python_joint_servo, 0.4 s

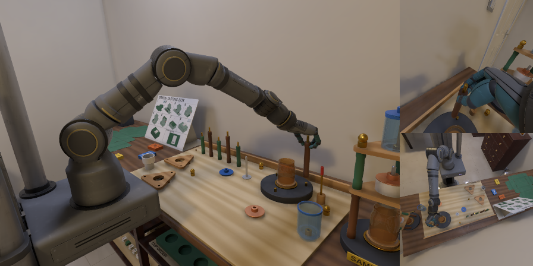R joints 30 49 12 74 -63 21 111, 659 -252 190, 50 16 -85, 30 -95 0, 12, tips 13 27 104, 18 52 105, 3 52 106. Torso joints 568. Base. Camera -94 -618 492, 60 74 -30, 76 -65 -8
arm.servo_j([0.519, 0.848, 0.217, 1.296, -1.092, 0.359, 1.929])
arm.gripper.move(0.012)
arm.move_thumb(0.013, 0.027, 0.104)
arm.move_index(0.018, 0.052, 0.105)
arm.move_middle(0.003, 0.052, 0.106)
torso.move(0.568)
base.move(0.000, 0.000, 0.000)

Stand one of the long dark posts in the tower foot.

arm.servo_j([0.514, 0.836, 0.188, 1.321, -1.101, 0.343, 1.960])
arm.gripper.move(0.000)
arm.move_thumb(0.015, 0.043, 0.099)
arm.move_index(0.017, 0.042, 0.102)
arm.move_middle(0.004, 0.046, 0.103)
